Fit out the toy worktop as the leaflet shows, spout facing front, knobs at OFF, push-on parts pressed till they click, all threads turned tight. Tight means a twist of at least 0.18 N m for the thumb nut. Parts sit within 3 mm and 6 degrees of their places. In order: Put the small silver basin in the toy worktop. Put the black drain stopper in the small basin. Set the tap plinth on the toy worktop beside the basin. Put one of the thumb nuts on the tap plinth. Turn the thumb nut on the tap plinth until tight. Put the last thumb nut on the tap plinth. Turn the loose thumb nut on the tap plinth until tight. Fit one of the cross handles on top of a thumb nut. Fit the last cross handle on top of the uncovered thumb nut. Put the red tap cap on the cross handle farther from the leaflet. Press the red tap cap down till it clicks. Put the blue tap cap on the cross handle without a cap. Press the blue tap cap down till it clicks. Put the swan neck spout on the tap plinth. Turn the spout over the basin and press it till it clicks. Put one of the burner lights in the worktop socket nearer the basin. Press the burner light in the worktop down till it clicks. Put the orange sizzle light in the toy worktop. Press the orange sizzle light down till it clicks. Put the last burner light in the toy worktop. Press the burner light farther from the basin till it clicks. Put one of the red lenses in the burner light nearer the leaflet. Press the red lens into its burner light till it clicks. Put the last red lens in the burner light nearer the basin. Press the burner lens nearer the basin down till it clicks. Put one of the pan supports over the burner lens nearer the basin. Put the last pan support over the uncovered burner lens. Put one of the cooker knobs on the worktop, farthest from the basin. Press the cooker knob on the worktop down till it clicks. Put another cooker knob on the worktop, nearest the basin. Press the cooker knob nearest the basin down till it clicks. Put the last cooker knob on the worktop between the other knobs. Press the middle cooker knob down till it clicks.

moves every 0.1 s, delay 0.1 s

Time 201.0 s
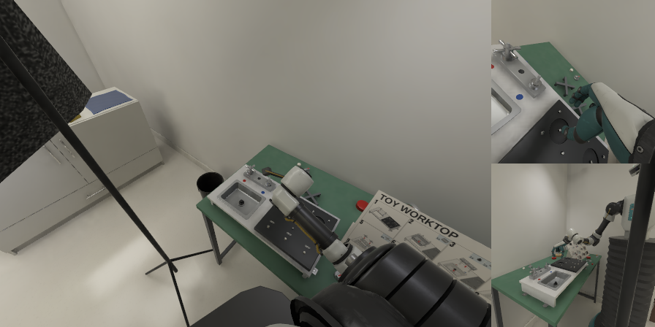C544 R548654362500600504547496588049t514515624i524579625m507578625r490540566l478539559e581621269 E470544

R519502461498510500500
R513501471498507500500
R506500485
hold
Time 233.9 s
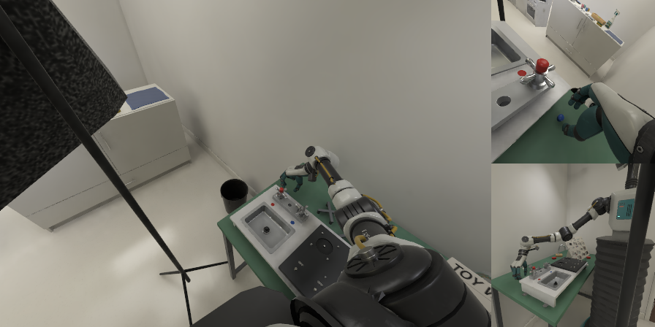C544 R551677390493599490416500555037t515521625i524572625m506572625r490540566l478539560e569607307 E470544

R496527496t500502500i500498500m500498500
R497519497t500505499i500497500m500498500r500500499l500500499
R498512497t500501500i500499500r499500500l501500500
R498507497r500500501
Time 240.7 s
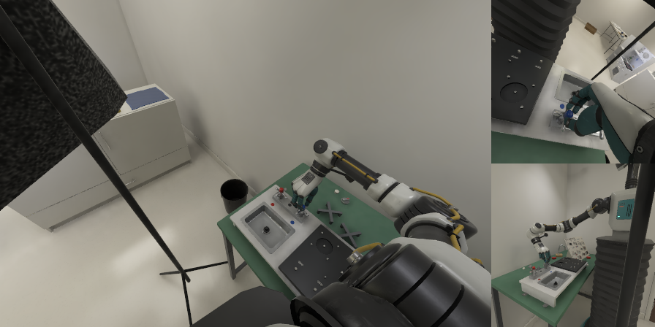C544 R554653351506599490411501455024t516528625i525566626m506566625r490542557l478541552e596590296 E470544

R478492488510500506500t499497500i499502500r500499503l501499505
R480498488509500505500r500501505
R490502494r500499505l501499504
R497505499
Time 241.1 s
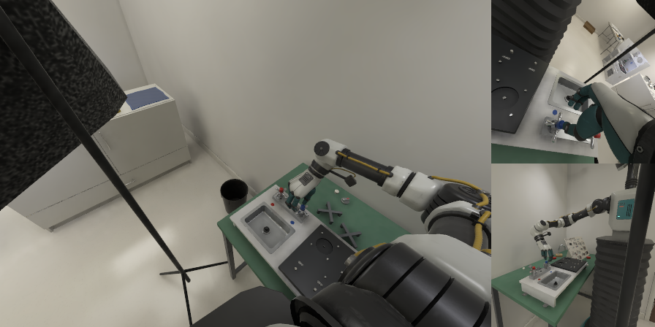C544 R548651348501600500411501455034t515522625i524571625m506571625r490541562l479540557e602579295 E470544

R499508500500500501500r500499503
R500512500l500500501
R501517500
R501517500
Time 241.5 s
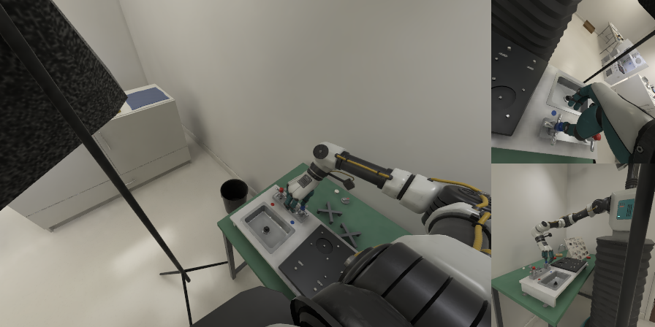C544 R548653349501600501411501455033t516523624i524571625m506571625r490540566l479539559e601583295 E470544

hold
Rt499500501
Rt499499501
Rt498499501
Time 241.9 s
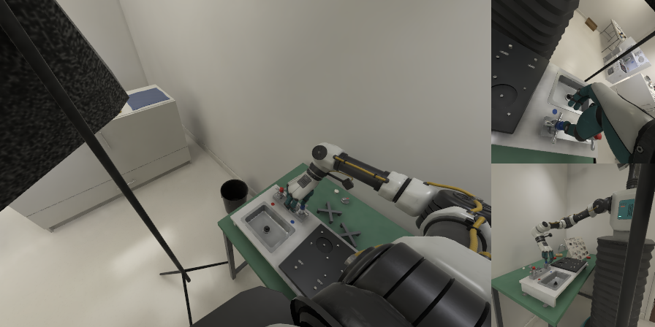C544 R549653350503600502411504454032t516524623i524571625m506571625r490540566l478539560e601584296 E470544

R499511498t497494502i500503500m500503501
R498504497t497493502m500503500
R498498498t497492502i500503500
R499493499t498492502
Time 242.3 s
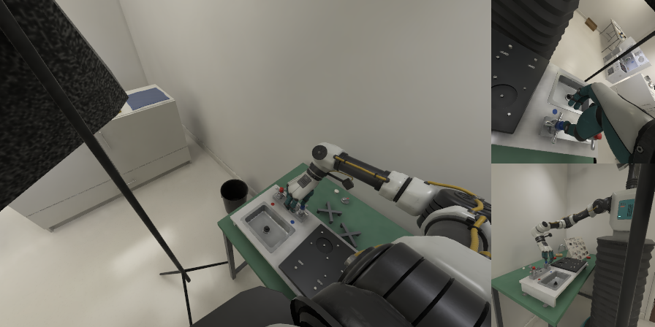C544 R548653349502600501411503455036t515523624i524573626m506573625r490540566l478539560e602582295 E470544

R504486508500502502500t498492501
R513479523501504501500t500499500
R523479538502507501500t501503499
R530485545502509501500
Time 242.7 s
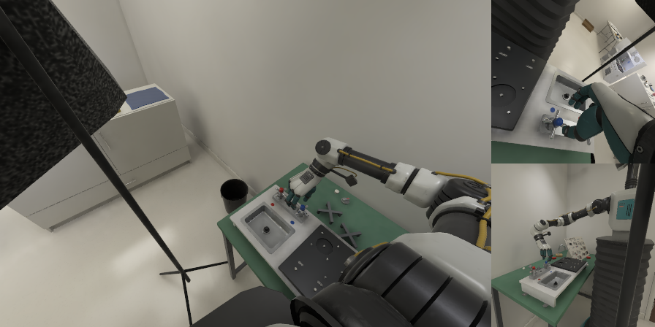C544 R551647354501600501409501458043t513516625i524574626m506574625r490540566l478539560e601578297 E470544

R535490547502511501500t501502499
R537493546503512500500
R539492544503513500500
R540491543504514499500
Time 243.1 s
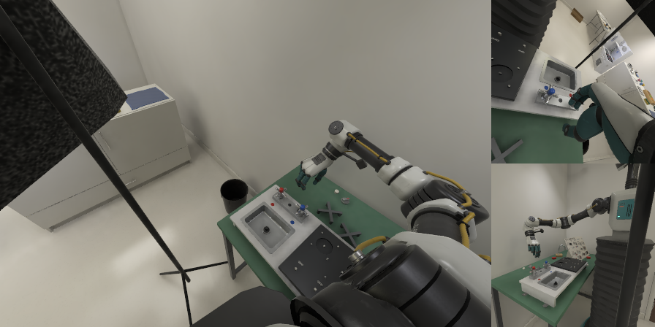C544 R565644372499600505404501472040t514519624i524574626m506574625r490540566l478539560e593586303 E470544

R535491537504513499500
R526492528504510499500
R516494517503507499500
R507496507
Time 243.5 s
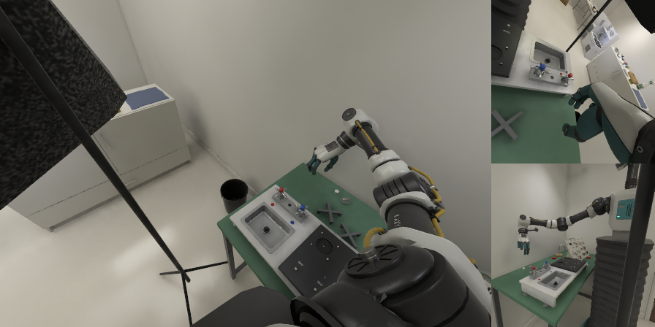C544 R578641386500600509401501487040t515519624i524574626m506574625r490540566l478539560e584587311 E470544

hold
hold
hold
hold
hold
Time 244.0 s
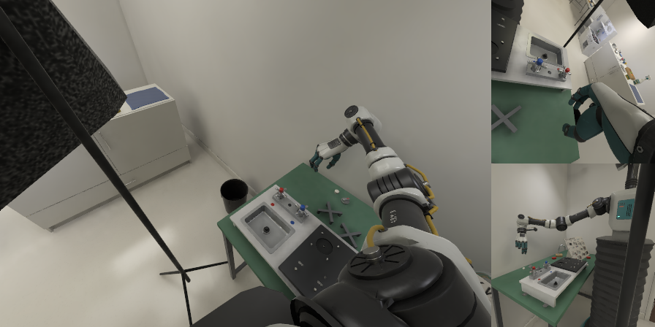C544 R579641387501600510401502489040t515519624i524574626m506574625r490540566l478539560e584586312 E470544

R499497497
hold
hold
R499498497
hold
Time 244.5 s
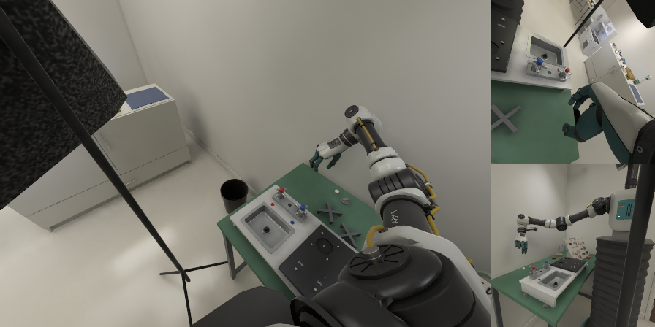C544 R579641387501600510401502489040t515519624i524574626m506574625r490540566l478539560e584586311 E470544

hold
B497499498
B488498492
B475496484
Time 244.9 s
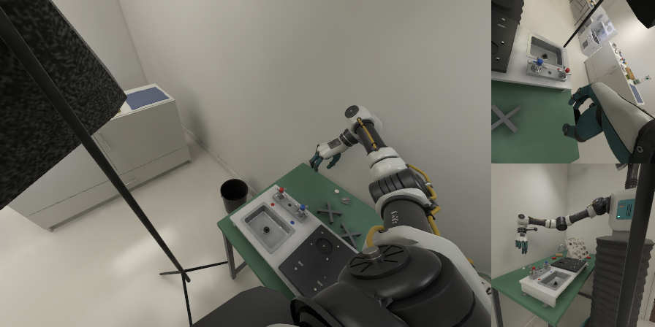C544 R579641387501600509401502489040t515519624i524574626m506574625r490540566l478539560e586586309 E470544

B462495476
B452493471
B447493468
B446492467
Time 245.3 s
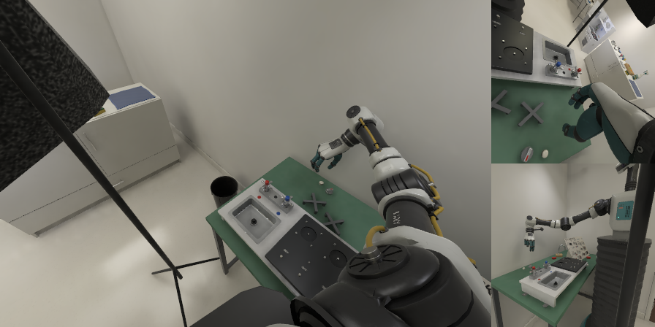C544 R580641386501600510401502489040t515519624i524574626m506574625r490540566l478539560e589586306 E470544

B450493468
B457494472
B468496479
B481497488
